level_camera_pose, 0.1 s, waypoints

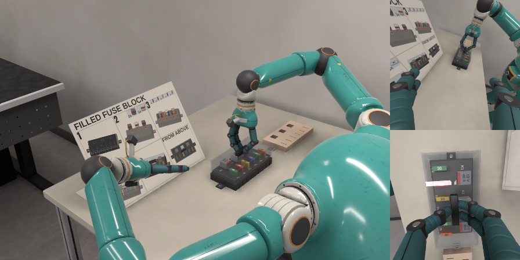R 130 723 1222, -6 100 -1, -74 -4 67, 8, tips 0 -13 145, 12 12 146, -12 12 146. L -116 619 964, 51 44 74, 86 -19 -47, 126, tips 0 75 145, 12 -74 147, -12 -74 147. Base. Camera 814, -2 47 88, 100 4 0
R533681556494600499426496567008t500500500i500500500m500500500 L471655491551544574586481453126t500500500i500500500m500500500 B500500500

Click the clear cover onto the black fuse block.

R533681556494600499426496567000t500520490i500484493m500484493
